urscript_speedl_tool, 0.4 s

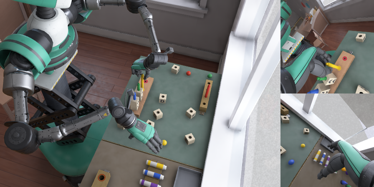R 27 982 556, 0 100 -1, 95 0 -31, 96, tips 15 -12 123, 21 106 124, 4 106 125, -13 107 122, -28 104 102. L 19 1028 947, -1 100 -1, 71 0 -71, 22, tips 15 -28 125, 24 -65 126, 6 -65 126, -10 -41 65, -22 -39 59. Base. Camera 1157, 1 78 63, 100 -1 0

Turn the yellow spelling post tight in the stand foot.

speedl(in_tool([0.000, 0.000, 0.000, 0.00, 0.00, 0.00]), a=5) # right
rq_move(0) # right
set_thumb([0.000, 0.000, 0.000]) # right
set_index([0.000, 0.000, 0.000]) # right
set_middle([0.000, 0.000, 0.000]) # right
set_ring([0.000, 0.000, 0.000]) # right
set_little([0.000, 0.000, 0.000]) # right
speedl(in_tool([-0.002, 0.001, 0.010, -0.01, 0.03, -1.87]), a=5) # left
rq_move(196) # left
set_thumb([0.000, 0.000, 0.000]) # left
set_index([0.000, 0.000, 0.000]) # left
set_middle([0.000, 0.000, 0.000]) # left
set_ring([0.000, 0.000, 0.000]) # left
set_little([0.000, 0.000, 0.000]) # left
set_base([0.000, 0.000, 0.000])
